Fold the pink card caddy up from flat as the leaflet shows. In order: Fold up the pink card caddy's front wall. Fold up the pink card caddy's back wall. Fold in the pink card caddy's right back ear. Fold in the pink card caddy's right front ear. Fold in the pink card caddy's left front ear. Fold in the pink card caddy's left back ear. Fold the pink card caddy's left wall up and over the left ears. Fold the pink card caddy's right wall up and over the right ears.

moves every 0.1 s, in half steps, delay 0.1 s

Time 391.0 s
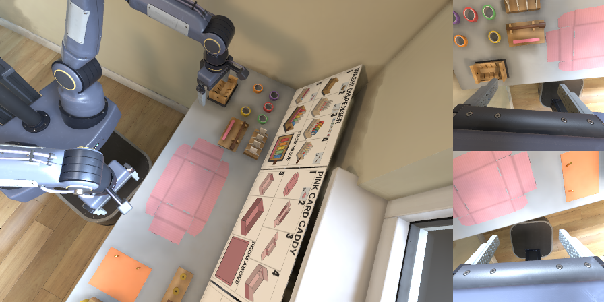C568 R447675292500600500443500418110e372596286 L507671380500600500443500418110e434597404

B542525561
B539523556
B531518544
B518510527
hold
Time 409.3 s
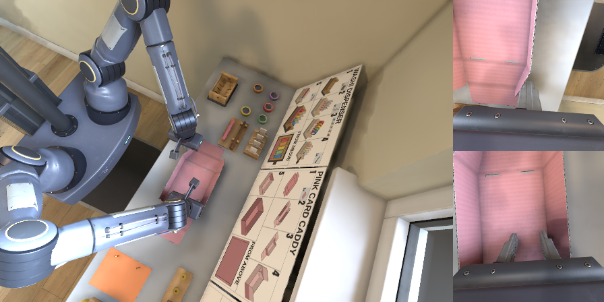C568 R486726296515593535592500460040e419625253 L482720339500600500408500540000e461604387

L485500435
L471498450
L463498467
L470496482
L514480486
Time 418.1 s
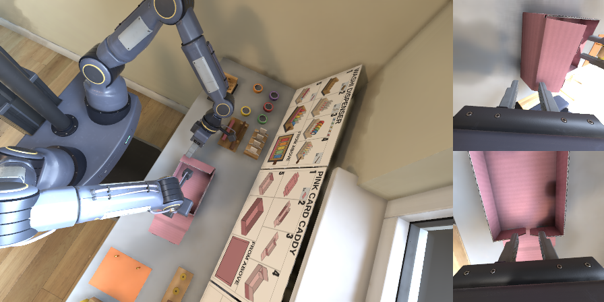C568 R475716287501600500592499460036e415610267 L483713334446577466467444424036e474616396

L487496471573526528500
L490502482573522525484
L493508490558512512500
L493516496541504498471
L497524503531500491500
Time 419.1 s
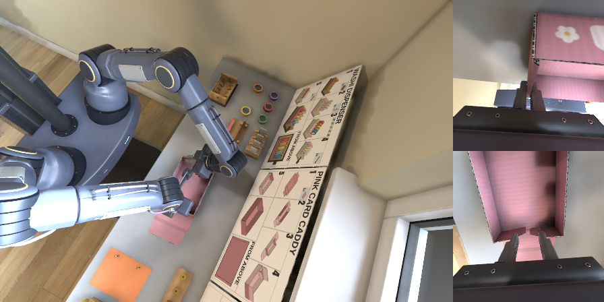C568 R475716287501600500592499460036e415610267 L482719331436572528460501408006e477631362

hold
hold
hold
R493492490500508503500 L499518501
R493466482500522503464 L499524501
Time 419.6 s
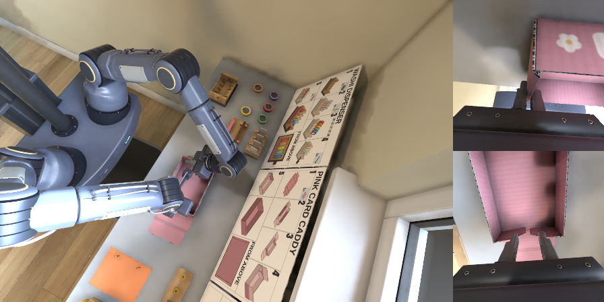C568 R475715286500600500591500458038e414610267 L482721331436572528461500408006e477632362

R495460462499556501500 L496524501
R496470441497590500500 L496528501
R494492425497604500500 L496528501
R491510417497604500500 L494526503
R490526415496604499500 L494524503504500504500
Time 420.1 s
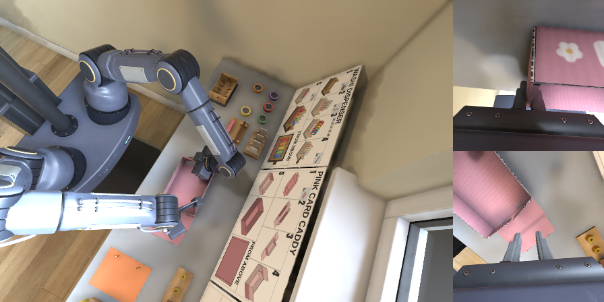C568 R473710269499600498534498406011e410606268 L482723331438574527460500408007e477632362

R490540418496604499500
R494550434496594499500
R499550455496572499500
R501532476496544499500
hold
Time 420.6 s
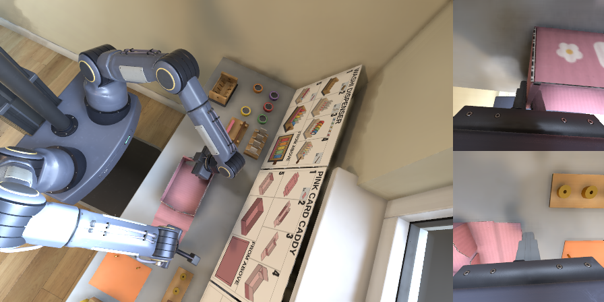C568 R472722253498600496461495408000e416611268 L482723331439575527461501408007e477632362

hold
R499498501
hold
hold
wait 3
R503514500 L493516504
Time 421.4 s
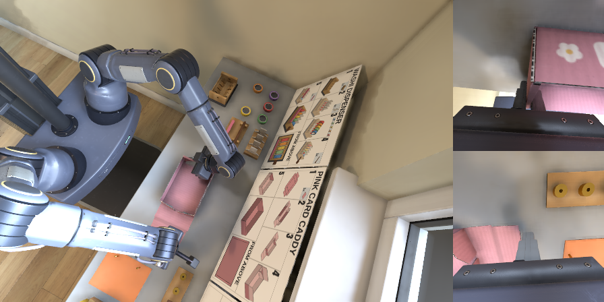C568 R472722253498600495460495408000e416611268 L482724331440575527461501408006e477632362

R504528499 L493512504
R501528499 L493510504
R500518503
R500508511
R505502518
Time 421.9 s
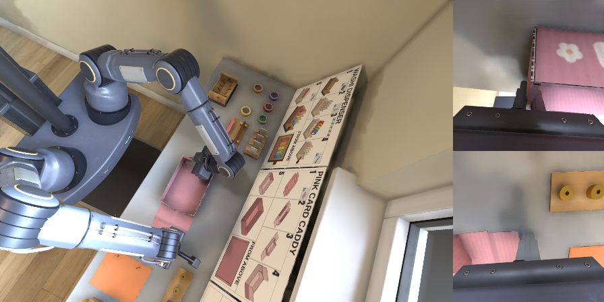C568 R473727254498600495460495408000e419613267 L482724331439575527461501408006e477632362

hold
R502502510
R502502507
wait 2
R503496508
R503488508
R503480511506498497500
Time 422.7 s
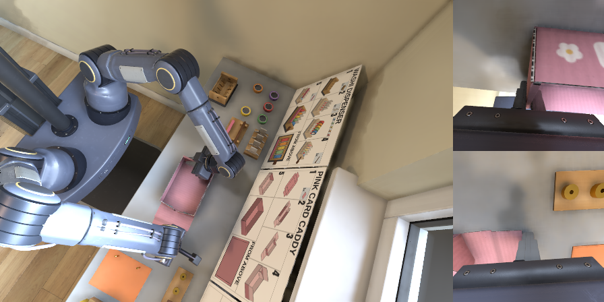C568 R473726255498600494460494408000e419613269 L482724331439575527461501408006e477631362

R504474513510498496500
R506472517520500491500
R509472522528500488500
R512478531538500484500
R513486535543500481500
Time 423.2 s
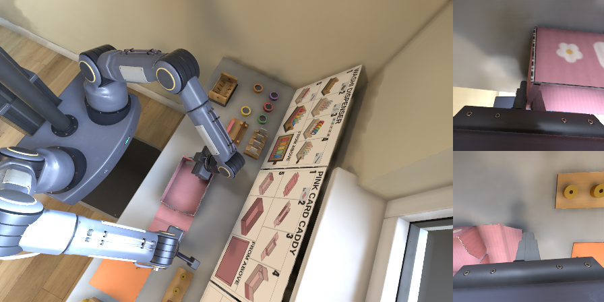C568 R474719257504599510461511409000e411612261 L482724331439575527461501408006e477632362

R516496544548500479500
R516504541543500481500
R512524528525500488500
R506542514510500496500
R502534507
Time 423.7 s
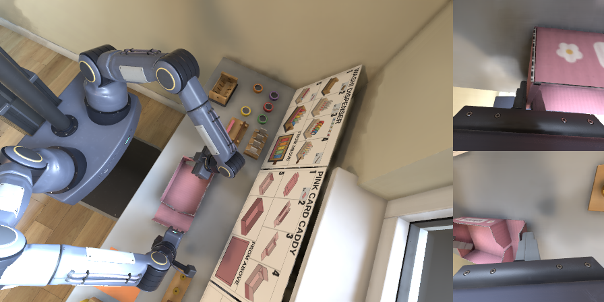C568 R478722266518589542465545418000e409620249 L482724331439575527461501408006e477632362

R500514503
R502490507504500499500
R503470511510500496536
R506456523511500494500
R510454530511500494500
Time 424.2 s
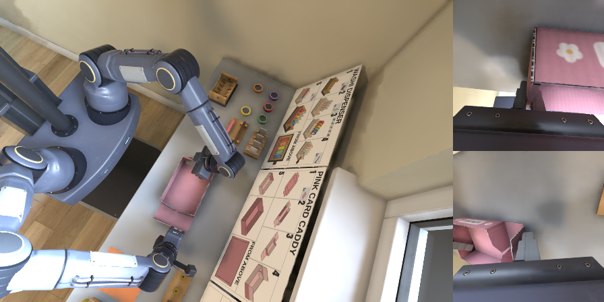C568 R478721267520586546466550421000e406620248 L482724331439575527461501408006e477631362

R508470524508500497500
R502490510
hold
hold
hold
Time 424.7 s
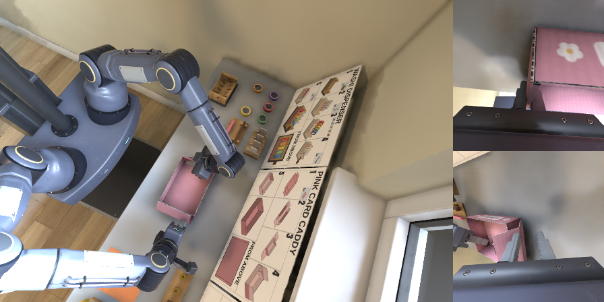C568 R480716271522584550467555423036e405619248 L482724331440575527461501408006e477631362

hold
R504500513507506487500
R509498525512514473500
R513490535501520467500
R516484541487524471500
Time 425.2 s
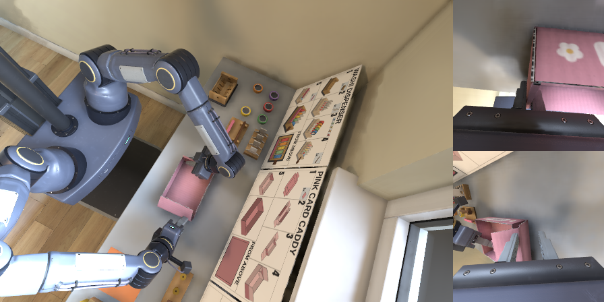C568 R482715275540577550470563428036e399619245 L482724331440575527461502408006e477631362

R512486537473524476500
R509492528463522481500
R508494524460518484500
R507496521457516484500
R506500517453516483500
